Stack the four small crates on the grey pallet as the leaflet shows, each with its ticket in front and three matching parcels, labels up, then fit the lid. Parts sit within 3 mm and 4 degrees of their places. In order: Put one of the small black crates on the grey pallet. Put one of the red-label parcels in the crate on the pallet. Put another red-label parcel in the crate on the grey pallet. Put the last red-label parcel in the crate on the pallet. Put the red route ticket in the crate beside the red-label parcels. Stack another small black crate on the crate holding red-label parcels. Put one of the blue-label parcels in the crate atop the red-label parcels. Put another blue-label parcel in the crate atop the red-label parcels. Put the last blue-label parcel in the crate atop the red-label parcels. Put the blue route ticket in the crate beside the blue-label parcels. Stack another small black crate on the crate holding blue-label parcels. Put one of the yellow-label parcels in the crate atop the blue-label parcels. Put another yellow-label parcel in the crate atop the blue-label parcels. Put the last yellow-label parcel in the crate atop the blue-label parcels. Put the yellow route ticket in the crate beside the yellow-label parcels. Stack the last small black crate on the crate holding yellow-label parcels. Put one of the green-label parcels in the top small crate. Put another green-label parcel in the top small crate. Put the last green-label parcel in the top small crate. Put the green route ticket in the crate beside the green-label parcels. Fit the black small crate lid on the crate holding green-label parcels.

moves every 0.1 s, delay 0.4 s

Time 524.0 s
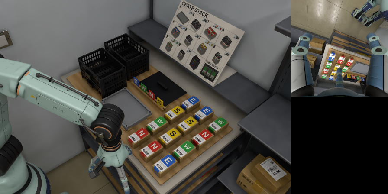C546 R472705362500600500451500587142t500418647i571541647m429541647e392617384

hold
R500496500
R501488500e500489500
R501481501500500499500e501478499
R503478501e501472498
R502483501e502475498
R499491499500500501500e502484498
R497499498
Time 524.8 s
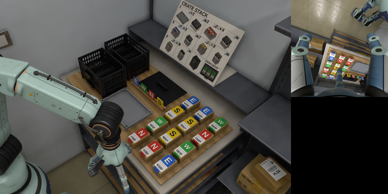C546 R472701362501600500451501587142t500418647i571541647m429541647e391616384

R497502499
hold
hold
hold
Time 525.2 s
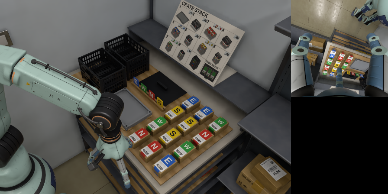C546 R473696363501600500451500587142t500418647i571541647m429541647e392605383

B502501501
B508506504
B518514510
B528521515
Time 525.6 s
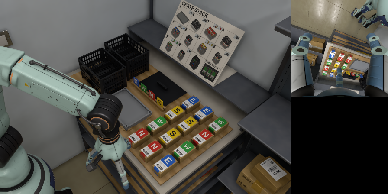C546 R472696362501600500451500587142t500418647i571541647m429541647e392606383

B535527519
B540531521
R500500500 B543533523
B543534524
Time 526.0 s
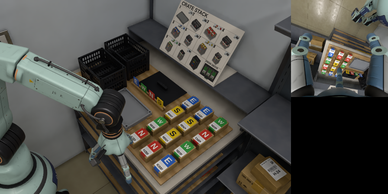C546 R475696369501600500449500586142t500418647i571541647m429541647e394606388

B541532523
B537528520
B530523517
B522517512
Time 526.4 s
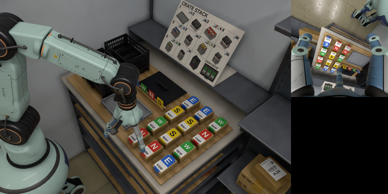C546 R484696397501600500444500583142t500418647i571541647m429541647e401605408

R499499498500500500500 B512509506
hold
hold
hold
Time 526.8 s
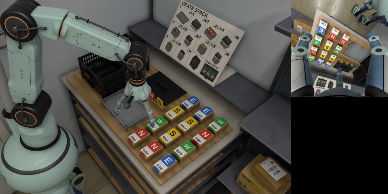C546 R491696422500600500439501579142t500418647i571541647m429541647e407605429

R500500500
hold
hold
hold
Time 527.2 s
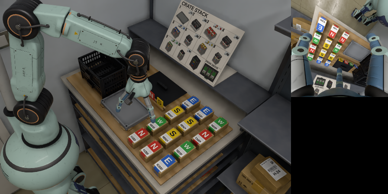C546 R491696424500600500438501579142t500418647i571541647m429541647e408606433

hold
hold
R500493502t500504500i496498500m504498500
R499486505t500512500i490494500m510494500
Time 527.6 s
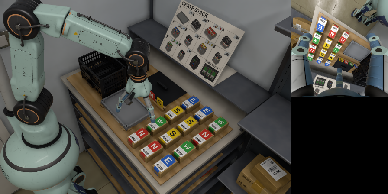C546 R491696424500600500438501579142t500418647i571541647m429541647e408606433

R497479515i490494500m510494500
R495478526t500510499i491495499m509495499
R494487538t500506500i497498500m503498500
R493499545t500504500i497498500m503498500
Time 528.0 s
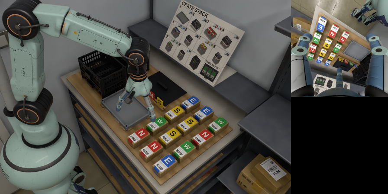C546 R491694425501600500438501579142t500420647i569540647m431540647e408605433

R493506549t500502501i490494501m510494501
R492508552t500499500i498499500m502499500
R492509552t500502500i495497500m505497500
R492510553t500501499i504502499m496502499
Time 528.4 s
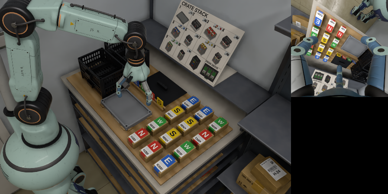C546 R489687438501600499438501579118t500433647i559534647m441534647e404605434

R492510553
R492510553t500499500
R492511553
R492513552
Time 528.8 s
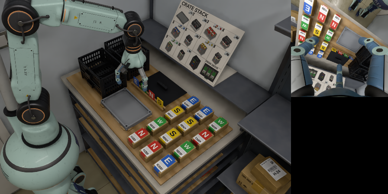C546 R485691460501600499438501579109t500435647i553531647m447531647e404605437

R493514552
R492515552
R492515553
R492514552
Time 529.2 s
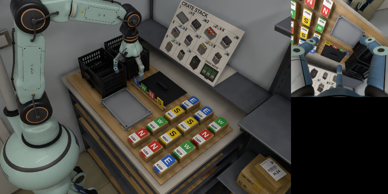C546 R482695483501600499438501579114t500434647i557532646m444532646e408606442

R493515553
R493515553
R492515552501499501500
R492515553
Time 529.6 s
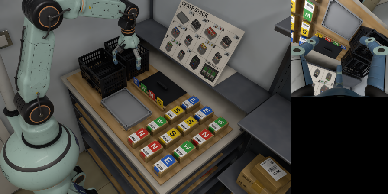C546 R478701506501600499438501579114t500434647i557532646m443532646e414610451

R493514552501500500500
R493514552
R492515553
R492515552
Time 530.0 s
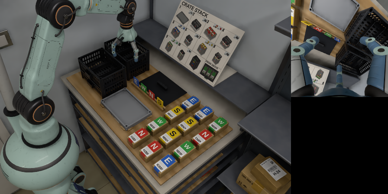C546 R475708529500600499438501578114t500434647i557532646m443532646e420616464

R492514552
R493514552
R493515551
R493516549
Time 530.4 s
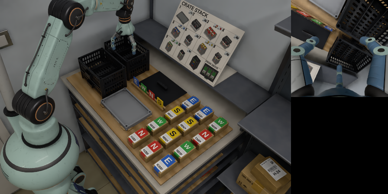C546 R471714551500600499438501578114t500434647i557532646m443532646e424627480

R493520543
R495524533
R498522520
R500517509
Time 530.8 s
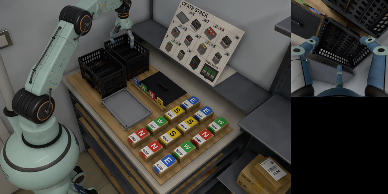C546 R468720574500600499438501578114t500434647i557532646m443532646e426644496

R500509502
R500503500
hold
hold
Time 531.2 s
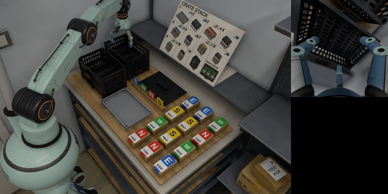C546 R466729586500600499438500578114t500434647i557532646m443532646e427664508

hold
R501506502
R502513504
R502526503
R501534502
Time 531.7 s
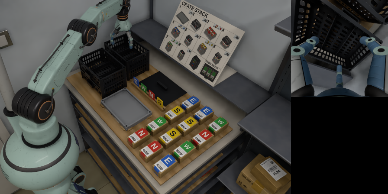C546 R466730586500600500438500578114t500434647i557532646m443532646e427665508

R500536500
R500530500
R500521500
R500513501
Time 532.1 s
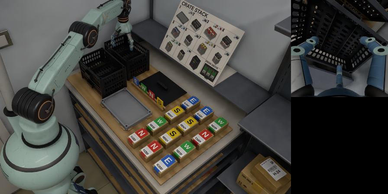C546 R466736587500600500438500578114t500434647i557532646m443532646e428669509

R500506500
hold
hold
hold
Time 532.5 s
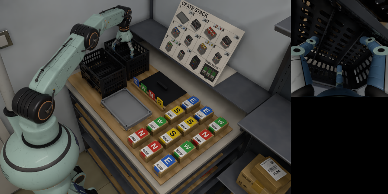C546 R466749587500600500438500578114t500434647i557532646m443532646e428672510

Rt500508500i494497500m506497500
Rt500514500i489494500m511494500
Ri489494500m511494500
Rt500497499i489494500m505497500
Rt500501500i497497500m503497500
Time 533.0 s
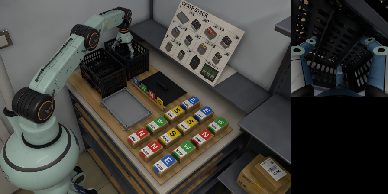C546 R466751587500600500438500578114t500434647i557532646m443532646e428673510

Rt500506500i493493500m508493500
R500499500t500514501i493493500m511492500
R500496500i493492500m509492500
R500492500t500519499i489489499m512489499
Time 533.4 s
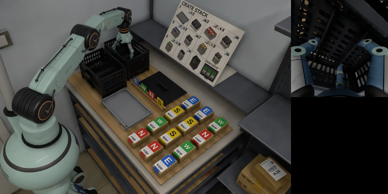C546 R466751587500600500438500578099t500440647i548529646m451529646e428673510

R500484500t500518499i490488499m509488499
R500476499t500516499
R500464499i491487498m508487498
R500454499
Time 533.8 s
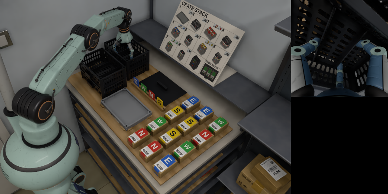C546 R466750587500600500438500578093t500440647i544527647m456527647e428673510

R500452494i493487498m507487498
R500460486
R501469473i495488499m505487499
R501480461
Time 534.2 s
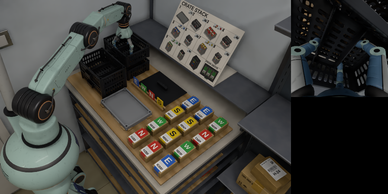C546 R466740587500600500438500578091t500440647i543526647m457527647e428669509

R501489452
R501493448
R501495446
R502495445
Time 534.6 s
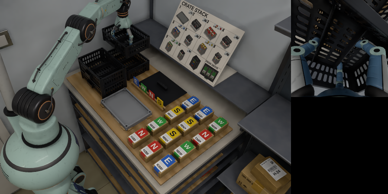C546 R467723581500600500438500578091t500439646i543525646m457525646e427655504

R502495445
R502496446
R501498446
R501499445
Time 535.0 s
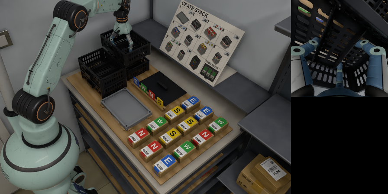C546 R467720559500600501438499578091t500439646i543525647m457525647e424633487

R502499445
R502500445499499500500
R502500447
R501502451
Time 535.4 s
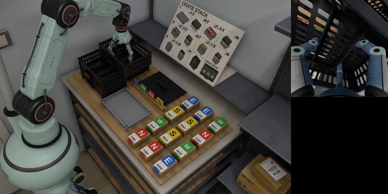C546 R468718536500600501438499578091t500439646i543525647m457525647e421620471

R501511457
R501522467
R501535480
R501544491
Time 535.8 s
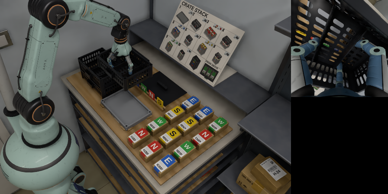C546 R469719512500600501437499578091t500439646i543525647m457525647e416612457

R501549498
R500552500
R500550500
R500547500
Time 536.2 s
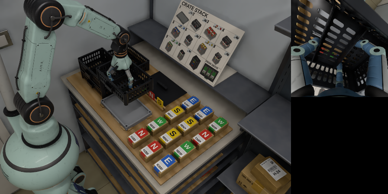C546 R469728497500600501437499578091t500439646i543525647m457525647e417611453

R500534501
R499521501
R499509500
hold
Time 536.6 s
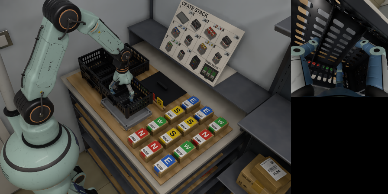C546 R469750496500600500437500578091t500439646i543525647m457525647e427619462

hold
hold
hold
R499500500
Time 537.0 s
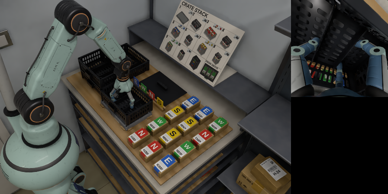C546 R469761497500600500437500578091t500439646i543525647m457525647e433624467

R497501499500501501500
R496503498
R498504499
R499504500
R500505500
R500505500
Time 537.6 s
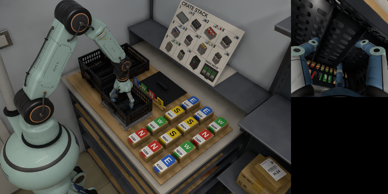C546 R468761496499600500438499578091t500439646i543525647m457525647e433624467

hold
hold
hold
hold
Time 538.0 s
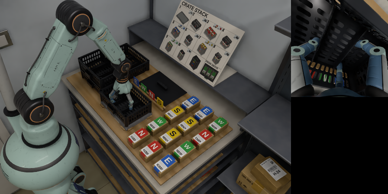C546 R468763496499600500438499578091t500439646i543525647m457525647e434625468

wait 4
Rt500509501i498495500m503494500
Rt500501500i500500501m501500500
Rt500498500i502501500m498501500
Rt500496500i504502500m496502500
Rt500492500i513506500m487506500
Rt500494500i514507499m486507500
Rt500501500i509504499m491505499
Rt500505500i503501499m498501499
R500496500i499500500
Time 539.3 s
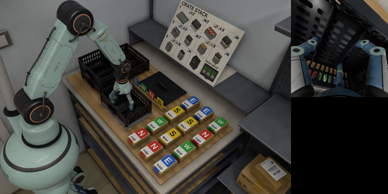C546 R468764496499600500438499578095t500436646i544527647m456527647e434626468

R500490500t500503500i499500500m501499500
R500478499
R500463500
R501454499
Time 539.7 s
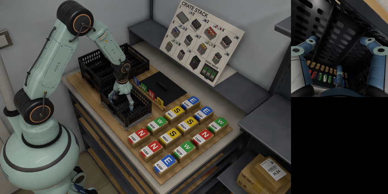C546 R468764496499600500438499578114t500433646i556532646m444532646e434626468

R502452498
R510458494
R521467488
R532480482
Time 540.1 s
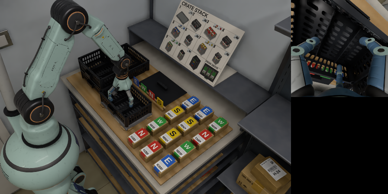C546 R468754496499600500438499578111t500436646i555532646m445532646e429620464

R540494478
R545502475
R546505475
R547506473
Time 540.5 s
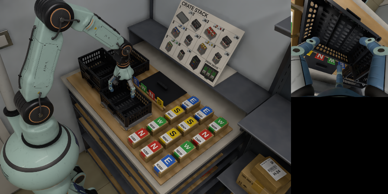C546 R472736493499600500438499578111t500436646i555532646m445531646e422614455

R547507473
R548508473
R547509473
R546510473
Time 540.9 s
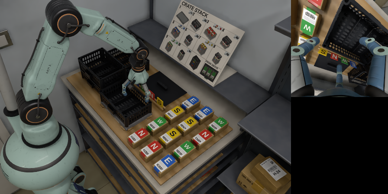C546 R491735483499600500438499578111t500436646i555532646m445531646e431617453

R546510474
R547510474
R546510474
R547510473
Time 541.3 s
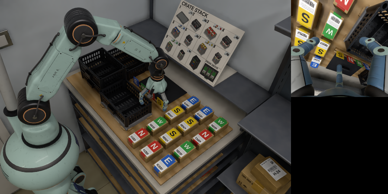C546 R511739471498600500438499578111t500436646i555532646m445531646e444625450

R547510473
R546510474
R545509475
R542513477
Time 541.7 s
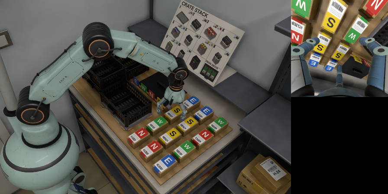C546 R531743460498600500438499578111t500436646i555532646m445531646e458637446

R535521481500500498500
R523524487
R511520494
R504513498
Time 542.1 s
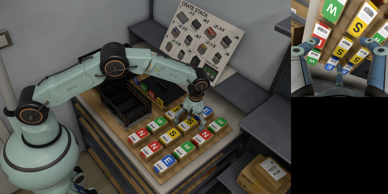C546 R551747448498600500438499578111t500436646i555532646m445531646e471655441

hold
R501501500
hold
hold
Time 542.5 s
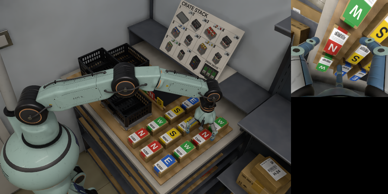C546 R562756442499600500438499578111t500436646i555532646m445531646e478672437

hold
R500501500t500511500i490494500m510495500
R500503500
R500505499t500510500i495497500m505497500
R500507499t500499500i499499500m501499500
R500509499t500497500i495497500m505497500
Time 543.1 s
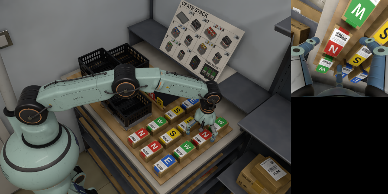C546 R562757442500600500438500578111t500436646i555532646m445531646e478673437

R500511500t500497500i498498500m502499500
R500511500t500503500
R500509500t500503500i497498500m503498500
R500507500t500508500i491495500m509495500
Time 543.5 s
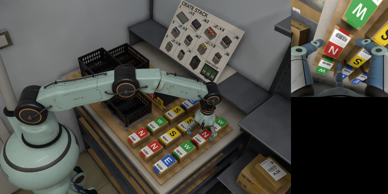C546 R562759441500600500438500578092t500447646i547528646m453527646e478674437

R500505500t500502500i498499500m502499500
R500504500i503502500m497502500
R500503500
hold
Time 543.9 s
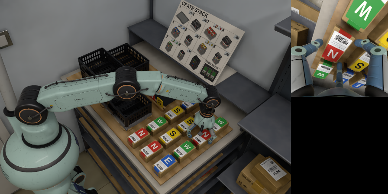C546 R562764441500600500438500578088t500446646i545525646m455526646e479676437

hold
hold
Rt500506500i495497500m505497500
Rt500512500i489494500m511494500
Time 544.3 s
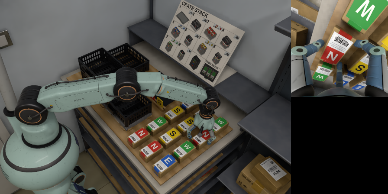C546 R562765441500600500438500578085t500448646i543525646m456525646e479677437

Rt500512500
Rt500499500i490494500m510494500
Rt500503500i498497500m501497500
Rt500509498i495494498m505494498
Rt500517497i491492497m509492497
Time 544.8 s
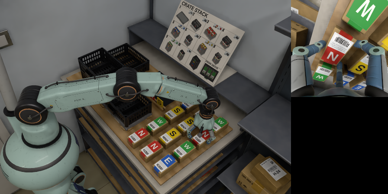C546 R562765441500600500438500578075t500454647i539523647m461523646e479677437

Ri491491497m510491497
R500499500t500518497i490489497m511490497
R500493500t500516497m508489497
R499485501i492488497
R496473502499500500500i493488497m506488497
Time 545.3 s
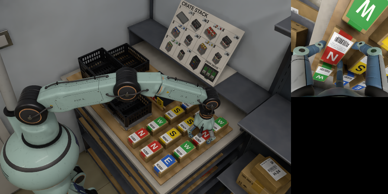C546 R562766441500600500438500578067t500454646i534522646m467521646e479677437

R490465505
R479467511499500499500i494488498m505488498
R468474516498500499500
R459478520497500499500i495487498m504488498
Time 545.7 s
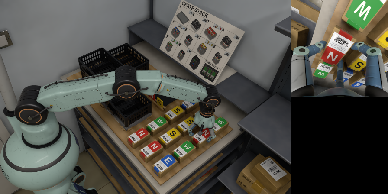C546 R562761442500600500438500578065t500455647i532521646m468521645e479675437

R454480522497500498500
R453482522497500498500
R452483523497500499500i497487498m503488498
R453485523497500499500
